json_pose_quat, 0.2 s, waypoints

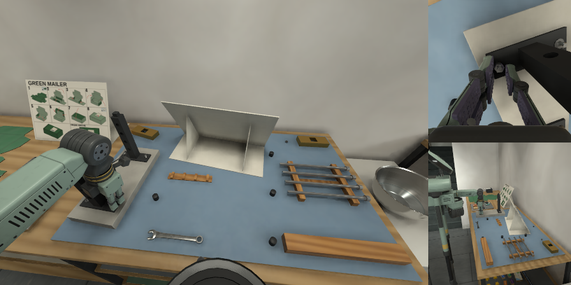R 504 337 71, 2 18 -98, 42 89 17, 17. Base. Camera 240 3 558, 75 3 -66, 3 -100 0
{"arm": {"position": [0.504, 0.337, 0.071], "rotation": [0.007, -0.215, -0.973, -0.090], "gripper": 0.017}, "base": [0.000, 0.000, 0.000]}

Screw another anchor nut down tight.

{"arm": {"position": [0.504, 0.338, 0.071], "rotation": [-0.013, -0.004, -0.996, -0.092]}}
